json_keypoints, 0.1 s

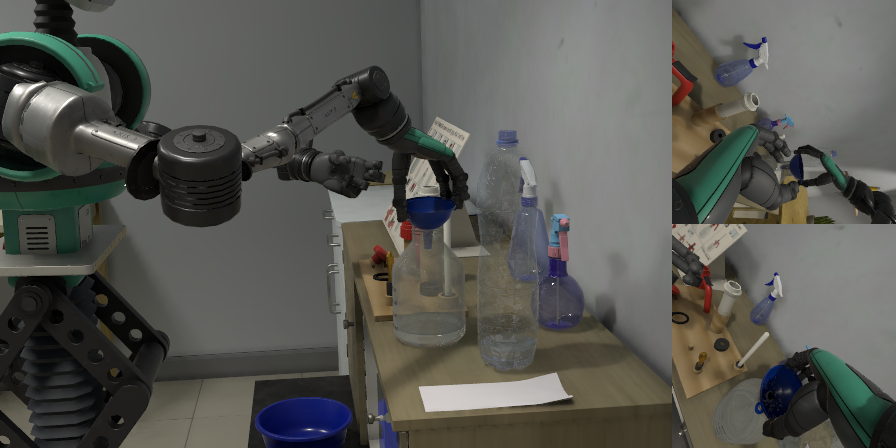R 565 -69 1072, 7 1 -100, 87 49 6, 76, tips 15 3 126, 21 94 126, 4 94 125, -12 91 122, -28 93 108. L 483 136 1113, 13 -98 17, -93 -6 35, 35, tips 15 -22 124, 24 -72 126, 6 -71 126, -10 -40 66, -21 -39 59. Base. Camera 363 -1371 1331, 5 98 -21, 100 -6 -5
{"right": {"points": [556.8, -70.3, 1191.5, 522.9, -92.7, 1068.7, 606.8, -45.7, 1074.8], "thumb": [15.0, 2.7, 125.6], "index": [20.9, 94.4, 125.7], "middle": [4.3, 93.7, 125.1], "ring": [-12.1, 90.9, 121.9], "little": [-27.7, 92.7, 107.9]}, "left": {"points": [468.0, 253.6, 1091.9, 457.7, 134.7, 1122.2, 509.0, 138.0, 1102.8], "thumb": [14.9, -21.9, 124.4], "index": [23.7, -72.3, 125.7], "middle": [5.8, -71.4, 125.7], "ring": [-9.9, -40.4, 66.0], "little": [-21.4, -39.0, 59.1]}, "base": [0.0, 0.0, 0.000]}

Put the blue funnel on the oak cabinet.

{"right": {"points": [557.0, -70.2, 1200.1, 530.4, -88.6, 1077.9, 599.8, -49.7, 1082.9], "thumb": [15.0, 10.9, 125.9], "index": [20.9, 85.4, 125.8], "middle": [4.3, 88.7, 125.1], "ring": [-12.1, 88.9, 121.9], "little": [-27.7, 90.7, 108.9]}, "left": {"points": [467.9, 253.6, 1092.0, 457.8, 134.7, 1122.2, 508.7, 138.0, 1103.0], "thumb": [15.0, -22.7, 124.3], "index": [24.2, -71.8, 125.7], "middle": [5.8, -71.0, 125.3], "ring": [-9.9, -40.4, 66.1], "little": [-21.1, -39.1, 59.2]}}
